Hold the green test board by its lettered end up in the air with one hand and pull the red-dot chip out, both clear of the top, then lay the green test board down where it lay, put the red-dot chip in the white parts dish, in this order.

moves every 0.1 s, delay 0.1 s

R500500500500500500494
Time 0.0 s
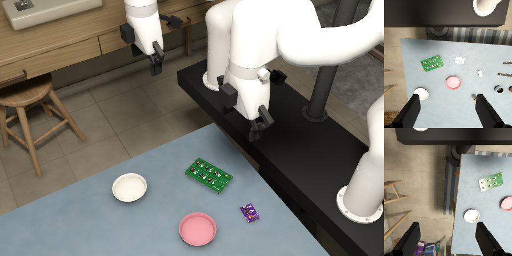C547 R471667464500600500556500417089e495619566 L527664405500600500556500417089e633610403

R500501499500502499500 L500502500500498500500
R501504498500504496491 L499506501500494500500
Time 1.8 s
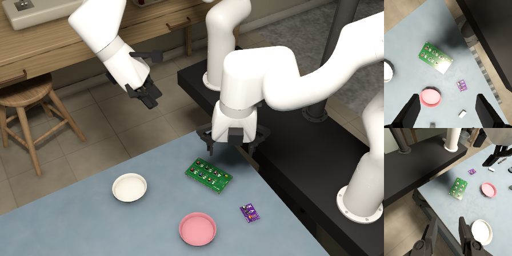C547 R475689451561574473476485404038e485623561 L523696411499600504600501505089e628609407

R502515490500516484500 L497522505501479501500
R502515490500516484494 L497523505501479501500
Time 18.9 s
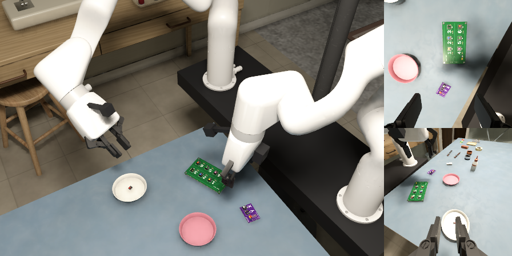C547 R454702420565559452441500419026e465639540 L528705404494600504559500580086e633610410

hold
hold
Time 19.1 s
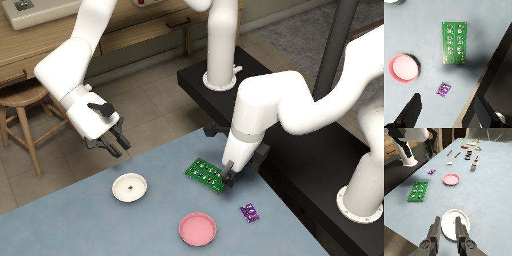C547 R454702420565559452441500419026e465639539 L528705404494600504559500580086e633610410

hold
hold
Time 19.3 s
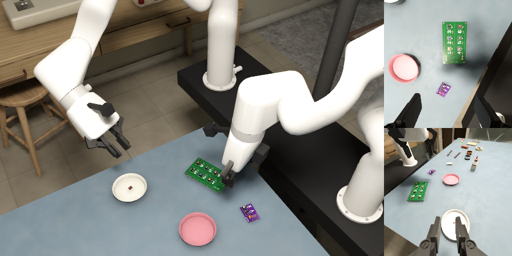C547 R454702420565559452441500419026e465639539 L528705404494600504559500580086e633610410

hold
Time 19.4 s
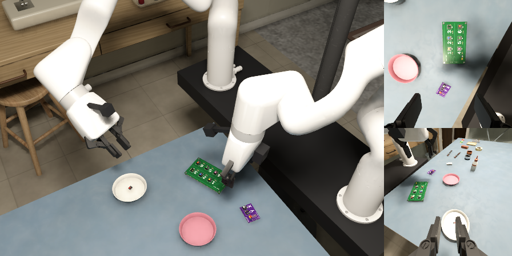C547 R454702420565559452441500419026e465639539 L528705404494600504559500580086e633610410

hold
hold
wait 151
done
